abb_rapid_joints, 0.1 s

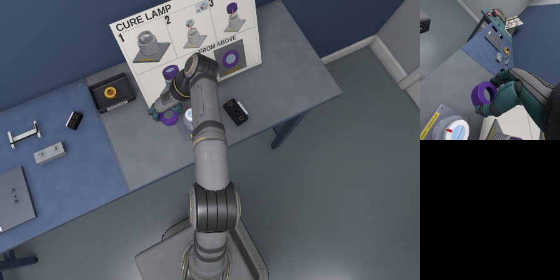R joints 40 24 17 83 30 82 -106, 469 -94 125, 0 0 -100, 25 97 0, 46, tips 12 10 105, 18 68 105, 4 68 106. Torso joints 476. Base. Camera 136 -56 904, 26 -13 -96, -47 -88 0
MoveAbsJ [39.8,23.9,17.2,82.5,29.7,82.0,-105.5], vmax, fine, tool0;
g_MoveTo 45.8;
Set_thumb [12.4,9.8,104.6];
Set_index [17.8,68.5,105.5];
Set_middle [3.6,67.9,105.7];
Set_torso [476.1];
Set_base [0.0,0.0,0.0];

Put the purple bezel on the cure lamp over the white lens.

MoveAbsJ [39.7,35.2,18.4,66.8,21.6,98.2,-119.3], vmax, fine, tool0;
g_MoveTo 30.8;
Set_thumb [13.7,32.8,100.5];
Set_index [17.0,53.0,103.4];
Set_middle [3.5,58.6,103.3];
Set_base [0.1,0.0,0.0];
